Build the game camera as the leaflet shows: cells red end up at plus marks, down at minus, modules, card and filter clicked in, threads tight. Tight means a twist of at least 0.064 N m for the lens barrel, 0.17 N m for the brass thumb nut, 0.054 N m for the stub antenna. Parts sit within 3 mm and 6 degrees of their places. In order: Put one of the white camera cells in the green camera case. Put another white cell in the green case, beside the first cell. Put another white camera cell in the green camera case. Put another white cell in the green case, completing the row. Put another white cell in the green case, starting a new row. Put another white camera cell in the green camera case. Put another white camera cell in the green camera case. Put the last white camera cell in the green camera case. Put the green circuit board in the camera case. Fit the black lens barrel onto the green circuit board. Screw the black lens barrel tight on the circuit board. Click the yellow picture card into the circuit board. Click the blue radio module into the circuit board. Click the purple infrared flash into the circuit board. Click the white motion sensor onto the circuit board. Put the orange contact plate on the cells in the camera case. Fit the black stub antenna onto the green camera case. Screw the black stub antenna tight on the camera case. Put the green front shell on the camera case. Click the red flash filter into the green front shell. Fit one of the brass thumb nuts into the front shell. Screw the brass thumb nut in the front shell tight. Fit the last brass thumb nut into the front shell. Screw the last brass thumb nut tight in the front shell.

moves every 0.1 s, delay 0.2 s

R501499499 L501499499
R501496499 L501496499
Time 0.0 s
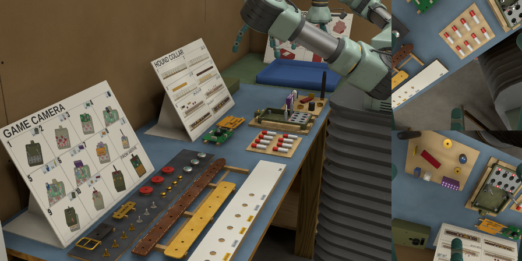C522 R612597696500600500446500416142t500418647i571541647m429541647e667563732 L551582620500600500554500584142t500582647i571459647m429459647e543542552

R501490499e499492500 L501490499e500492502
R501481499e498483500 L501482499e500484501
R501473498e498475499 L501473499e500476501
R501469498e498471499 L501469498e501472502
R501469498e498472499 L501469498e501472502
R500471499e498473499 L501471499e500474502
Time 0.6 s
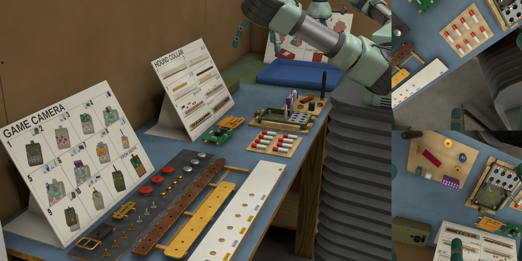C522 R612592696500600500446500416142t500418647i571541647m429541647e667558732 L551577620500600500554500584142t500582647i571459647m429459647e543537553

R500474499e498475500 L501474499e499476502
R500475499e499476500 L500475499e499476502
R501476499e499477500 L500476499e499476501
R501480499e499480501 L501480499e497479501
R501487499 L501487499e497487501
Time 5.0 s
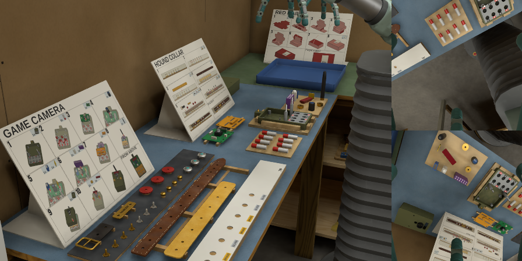C522 R617574709500600500460500408142t500419647i570540647m430540647e665541753 L568559624500600500540500592142t500581647i570460647m430460647e571519557

Rt500506500i491495500m509495500 L498534501500500499500t500494500i490506500m510506500
Rt500506500i490495500m510495500 L498541502t500495500i490506500m510506500
Rt500505500i490494500m510494500 L498546502500499499500t500495500i490506500m510506500
Rt500506500i490494500m510494500 L497550502499499499500t500494500i490506500m510506500
Rt500507500i490494500m510494500 L497551502t500493500i490506500m510506500
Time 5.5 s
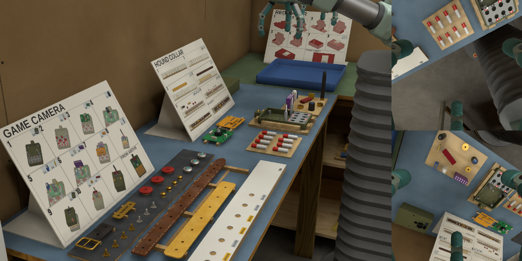C522 R617574709500600500460500408112t500434647i555532647m445532647e665541753 L567572625501600500540500592111t500566647i554469647m446469647e567527556

Rt500508500i490494500m510494500 L496551502t500492500i490506500m510506500
Rt500508500i490494500m510494500 L497551502500499499500t500491500i490506496m510506496
Rt500509500i490494500m510494500 L496551502500499498500t500491500i490506492m510506492
Rt500509500i490494500m510494500 L497552502t500491499i490506488m510506488
Rt500509500i489494500m511494500 L496552503500500499500t500491499i490506489m510506489
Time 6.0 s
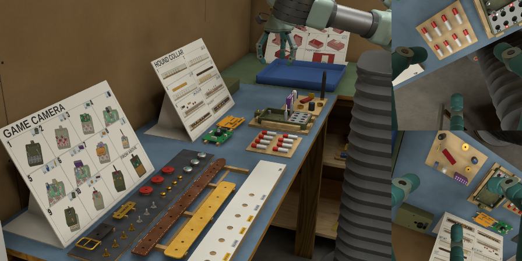C522 R617574709500600500460500408083t500445647i540523647m460523647e665541753 L565594627502600499539500592082t500555647i539477646m461477646e562541557

Rt500512500i489494500m511494500 L497552503500499499500t500488493i490505493m510505493
Rt500512500i489494500m511494500 L497551503500499499500t500488490i495503497m505503497
Rt500512500i490494500m510494500 L497551502500499499500t500487488i497501499
Rt500512500i495497500m505497500 L496551502499500499500t500489491i497502499m503502499
Rt500512500i496497500m504497500 L496551502499500499500t500491496e499535509
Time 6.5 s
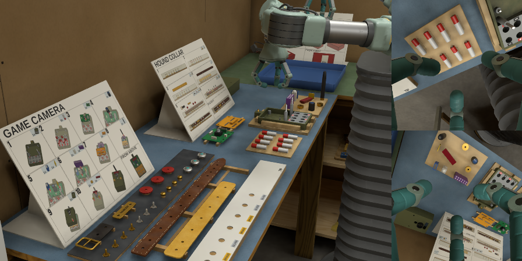C522 R617574709500600500460500408049t500460647i525515647m475515647e665541753 L564618628505600498538500593047t500538641i525486633m476486633e560556559

Rt500507500i498499499m502499499 L497550503t500495500i499501500m501500500e500535509
Rt500510496i485491493m515491493 L497548503500499499500t500499501i491505495m509505495e502536506
Rt500504500i499500500m501500500 L497543502t500506501i499500500m501500500e502529508
Rt500510496i488493494m512493494 L497537501t500497498e503526505
Rt500519491i480489486m520489486 L499532501t500497498e502520507
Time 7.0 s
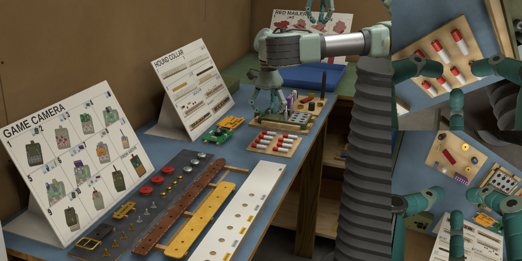C522 R617574709500600500460500408026t500476646i517510646m483510646e665541753 L562641630507600497537501593035t500527634i521488632m479488632e559571562

Rt500502500i499500500m501500500 L499524501i502499501m498499501e502516505
Rt500493504i511507506m489507506 L500514500500500500500t500499500
hold
hold
Ri504502501m496502501
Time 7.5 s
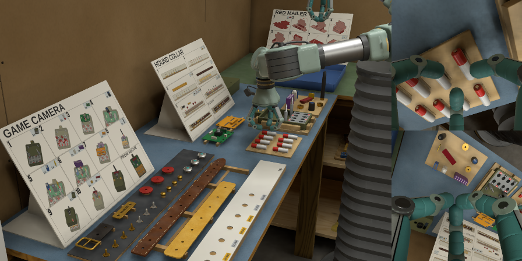C522 R617574709500600500460500408008t500485644i509505643m491505643e665541753 L561655630508600497537500593033t500525632i521488632m479488632e560579564

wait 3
R501498498 L501498499
L501497499
R502498498
hold
hold
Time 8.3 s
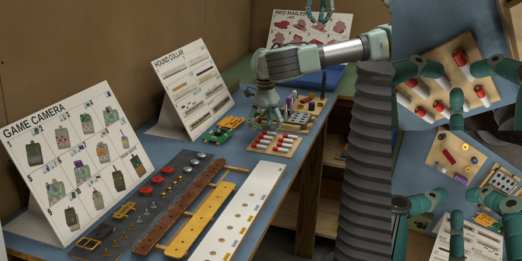C522 R617574709500600500460500408026t500479647i518511647m482511647e665540753 L561655630508600497537500593034t500525633i521488632m479488632e560579564

hold
L502505500500502500500
L502510500500504500500
L502515500500504500500
L501514500
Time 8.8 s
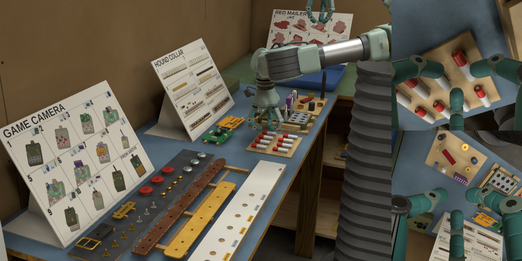C522 R617574709500600500460500408026t500479647i518511647m482511647e665540753 L561655630508600497537500593034t500525633i521488632m479488632e560579564

L501510499501501500500
L501505499t500496500i497502500m503502500
Lt500495500i496502500m504502500
Lt500495500i496502500m504502500
Lt500501500i496502500m504502500
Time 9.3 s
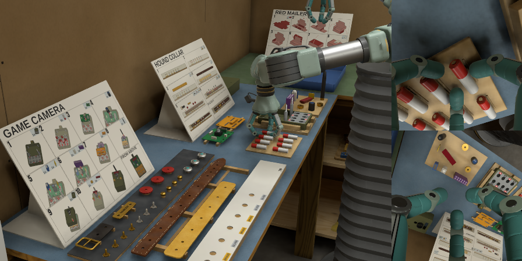C522 R617574709500600500460500408026t500479647i518511647m482511647e665540753 L561660631508600497541500591031t500524633i520488632m480488632e561582565

Li496502500m504502500
Li496503500m504503500
Li496503500m504503500
Li496503500m504503500
Li496502500m504502500
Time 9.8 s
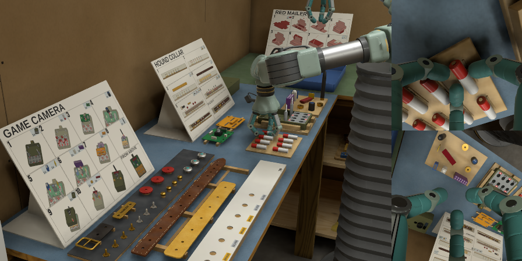C522 R617574709500600500460500408026t500479647i518511647m482511647e665540753 L561661631508600497541500591022t500524633i514492632m486492632e561583565

Li496502500m504502500
Li496502500m504502500
Li496503500m504502500
Li496503500m504502500
Li495504500m504503500
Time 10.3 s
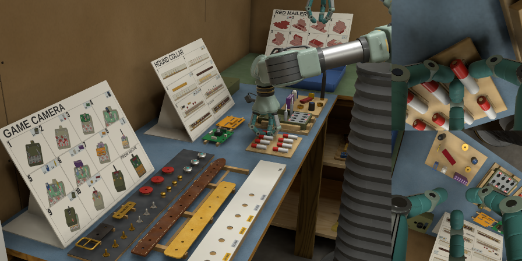C522 R617574709500600500460500408026t500479647i518511647m482511647e665540753 L561660631508600497541500591015t500524633i509494633m491495633e561583565

Lt500496499i499502498m501501499
Lt500493498i495504495m504503496
Lt500490496i491506492m508504493
Lt500489495i489508490m510506492
Li489509490
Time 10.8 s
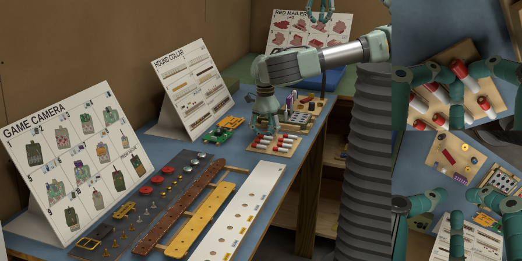C522 R617574709500600500460500408026t500479647i518511647m482511647e665540753 L561660631508600497541500591010t500523633i507494634m494496632e561583565

hold
Li490510491
Lm509505492
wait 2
R500499497 L501497498
R496505489499498501500 L501490498500499500500
R491512479497494502500 L501481498501497499500
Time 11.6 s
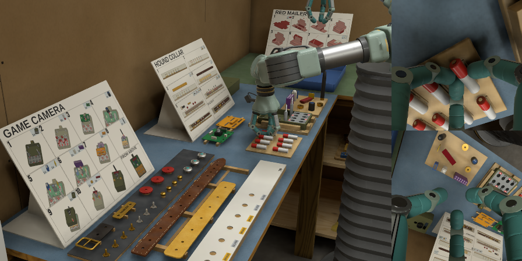C522 R617574709500600500460500408026t500479647i518511647m482511647e665540753 L561660631508600497541500591009t500522633i507493633m495497632e561583565

R483522466495488504500 L502477499505491497500t500491495i491506492
R477530455493483506500 L505478499508484494500
R473536447491478509500 L508481499511478491500
R472538444489474512500 L509482499513473488500m509506492
R471538444488471514500 L511483499515468483500
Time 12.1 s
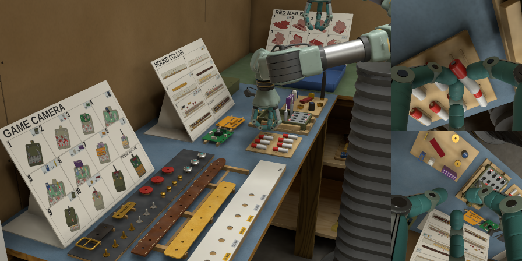C522 R611581699496600495471494404026t500479647i518511647m482511647e656547751 L562654631511599502532494595007t500520632i506495632m495496632e561581561

R472538444489470516500 L513483499515464479500
R472539444489470518500 L514483499515463475500
R472539444490470520500 L514483500514463472500
R471539445491471521500 L514483500512465469500
R471539445493473521500 L515484501511467466500
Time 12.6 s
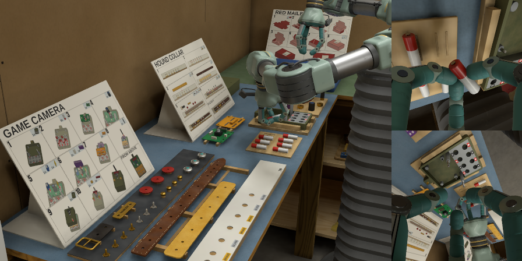C522 R598598674483595475516477404026t500479647i518511647m482511647e642567745 L567646632528590532480473594007t500520632i506495632m495496632e566589544

R472538447494477519500 L516483501509470464500
R474537450496481517500 L517483501508474464500
R478530459497487514500 L516484501507480470500
R484522469498491510500 L513486501505486477500
R491512483 L509490502503492486500
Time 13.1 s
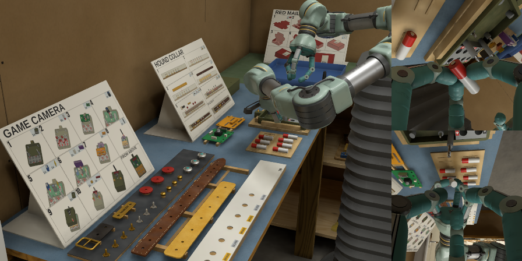C522 R584615649471585455558478421026t500479647i518511647m482511647e633587734 L574639633544564563427486566007t500520632i506495632m495496632e576600531

hold
hold
L502499501
hold
hold
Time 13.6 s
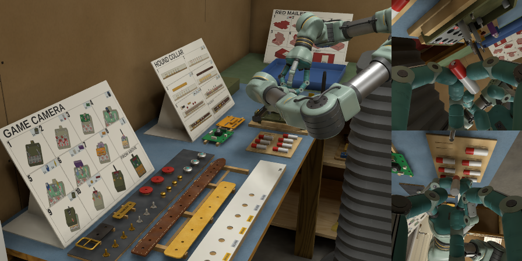C522 R580622641468581452565482427026t500479647i518511647m482511647e631593729 L577635633548551572417500556007t500520632i506495632m495496632e580603528

hold
R502498501
L502499501
R502498502
hold
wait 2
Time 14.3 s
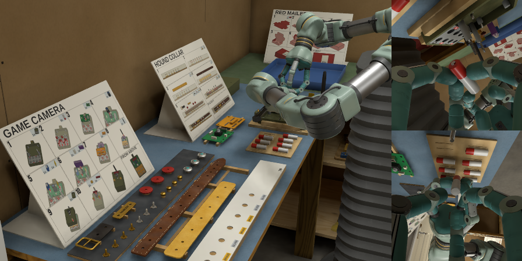C522 R580621641467581452565482426026t500479647i518511647m482511647e631593729 L577635633548551572417500556007t500520632i506495632m495496632e580603528

R499506496499500499500
R496512493498499498500
R494517490498499497500
R493516491498499498500
R496511493498499499500
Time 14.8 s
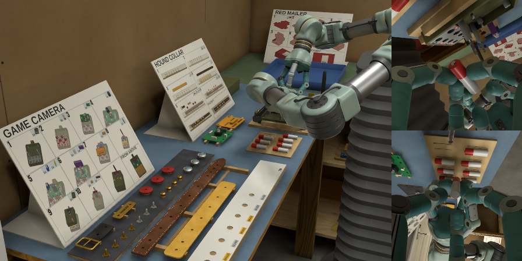C522 R579624640469581450565480427026t500479647i518511647m482511647e631594728 L577635634548551572417500556007t500520632i506495632m495496632e580603528

Rt500504500i496498500m504498500 L502498501
Rt500505500i496497500m504497500 L502498501
R502499501500500500500t500505500i496497500m504497500
Rt500505500i495497500m505497500
Rt500505500i495498500m505498500
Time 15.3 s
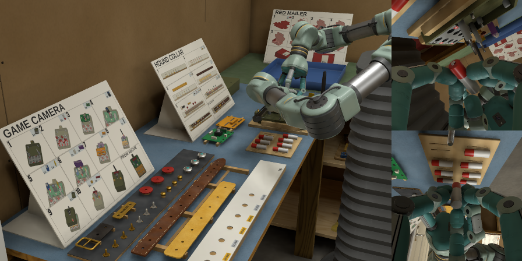C522 R577628637471581448566478428019t500482647i515509647m485509647e630598725 L577635634548551572417500556007t500520632i506495632m495496632e580603528

Rt500505500i495498500m505498500
Rt500500499i495497500m505497500
Rt500503498i495497497m505497497
Rt500508495i489493493m511493493
Rt500514493i484491489m516491489
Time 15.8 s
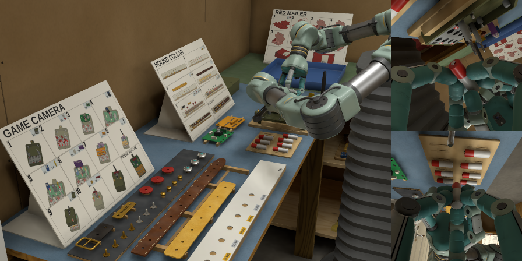C522 R577628637471581449566478428011t500485647i511507648m489507648e630598725 L577635634548551572417500556007t500520632i506495632m495496632e580603528

Rt500514493
hold
Ri485491490
hold
Rm515491490 Lt500494497i493505494m507505494
Lt500498499i497502498m502502498
Lt500501500i501500500m499500500
Lt500502500i502499500m498499500
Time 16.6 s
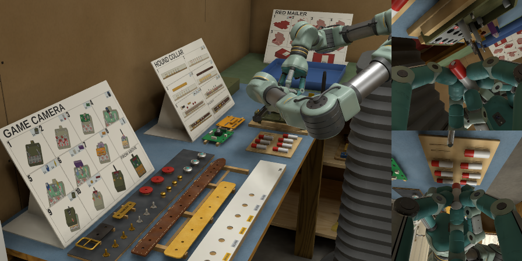C522 R577628637471581449566478428008t500487646i510506646m490506646e630598725 L577635634548551572417500556007t500520632i506495632m495496632e580603528

Lt500503500i503499500m497498500
Lt500504500i504498500m496498500
Lt500508500i512494500m486492500
Lt500504500m488494500
Lt500499500
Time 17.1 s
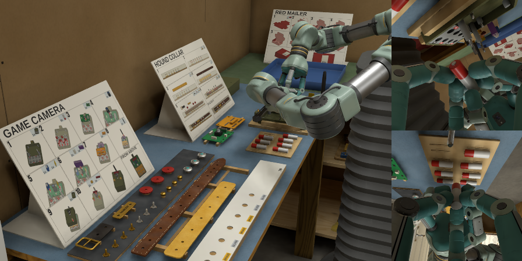C522 R577628637471581449566478428008t500487646i510506646m490506646e630598725 L577635634548551572417500556014t500524633i509493633m492494632e580603528

Lt500494500
Lt500495500i502500500
hold
R502498501 L501498499
R505493506501501498500 L496493493
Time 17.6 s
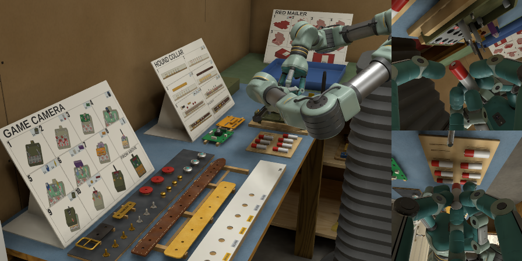C522 R577628637471581449566478428008t500487646i510506646m490506646e630598725 L577635634548551572417500556031t500524633i520488633m480488632e580603528

R509489513503503496500t500512494i485490490 L492489486500501502500t500502500i502499500m498499501
R515492525507509490500 L492490483499503507500
R521500534513515484500 L496496486498506512500m499499500
R526509542520523477500 L501504490497509518500
R527515546524529474500 L504510493496512524500
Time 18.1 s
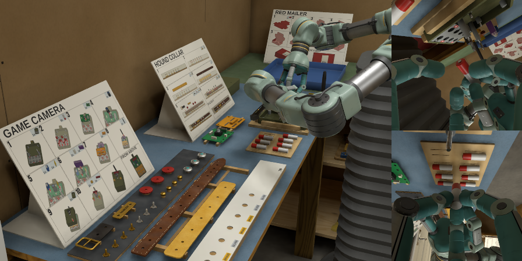C522 R579626641473584452562477425008t500487646i510506646m490506646e630594728 L575633630547552571418498557033t500524633i521488633m479488633e580601525

R526520545525530476500 L507514494495517530500
R524522540524527480500 L508515495493522535500
R518523529518519487500 L509517496491528538500
R512521518511511493500 L510517498488532540500
R506514509505505497500 L510519499485536539500
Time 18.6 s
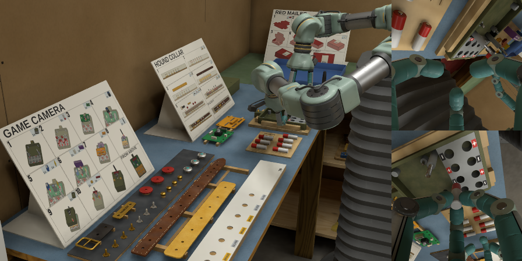C522 R591634661494599489521491403008t500487646i510506646m490506646e627583729 L576638625537572558437474573034t500525633i522488633m479487632e577595525

L511519499482539538500
R501501501 L511521498480540534500
L511521497479540530500
L509520497480533523500
L508517498484525516500
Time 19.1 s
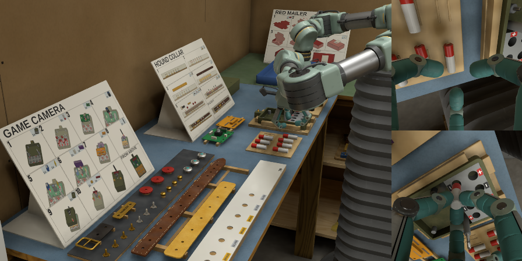C522 R594640666500600500510500401008t500487646i510506646m490506646e626583728 L579648624510596525503474597034t500525633i522488633m479487632e568588539

L505511498490514509500
L504505499495507504500
Ri485489489m514490490
hold
hold
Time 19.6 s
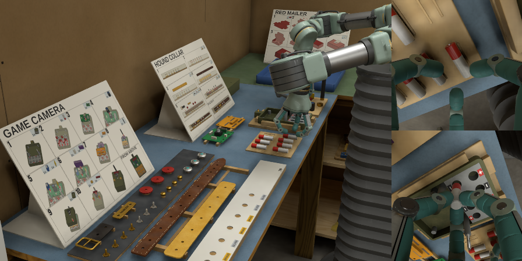C522 R594640666500600500511500401008t500487646i510506646m490506646e626583728 L581655622492600504540500591034t500525633i522488633m479487632e562584555

hold
R502499500501500500500 L501501500
L501503500
L501506500
R501500499501500500500 L501506500
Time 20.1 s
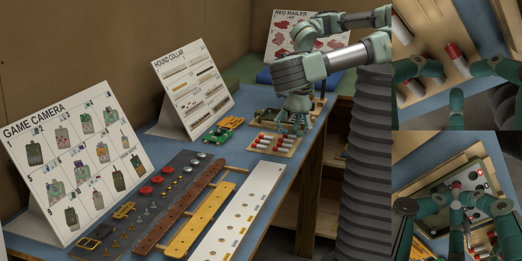C522 R594640666500600500511500401008t500487646i510505646m490505646e626583728 L581655622492600503541500591034t500525633i522488633m479487632e562584555

L501506500
R501500499501500499500 L501506500
L501506500
R501500500 L501505500
R501502500
